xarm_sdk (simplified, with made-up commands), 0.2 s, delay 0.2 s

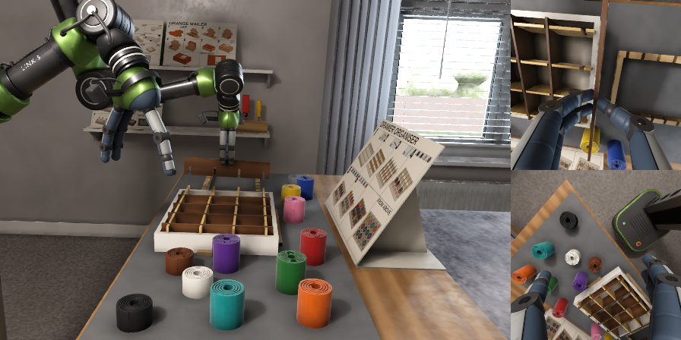R 416 -246 243, 0 0 -100, -82 58 0, 126, tips 0 -75 146, 12 74 147, -12 74 147. L 542 241 139, -1 -9 -100, 0 100 -9, 0, tips 0 7 144, 12 -9 146, -12 -9 146. Base. Camera 607 -985 415, 1 97 -24, 100 0 4
right.set_servo_cartesian([416.3, -246.3, 243.1, -179.9, 0.0, -125.1])
right.set_gripper_position(850)
right.move_thumb(0.0, -74.9, 145.6)
right.move_index(11.5, 73.7, 146.7)
right.move_middle(-11.5, 73.7, 146.7)
left.set_servo_cartesian([541.8, 240.8, 138.7, -174.6, -0.6, -179.9])
left.set_gripper_position(0)
left.move_thumb(0.0, 7.4, 144.4)
left.move_index(11.5, -8.8, 145.8)
left.move_middle(-11.5, -8.8, 146.2)
base.move(0.0, 0.0, 0.0)

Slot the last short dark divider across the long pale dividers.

right.move_index(11.5, 73.6, 146.8)
right.move_middle(-11.5, 73.6, 146.8)
left.set_servo_cartesian([540.9, 201.5, 123.5, -173.9, -1.0, -179.9])
left.move_thumb(0.0, -11.9, 133.8)
left.move_index(11.5, 6.5, 138.6)
left.move_middle(-11.5, 7.5, 138.7)
base.move(0.1, 0.0, 0.0)
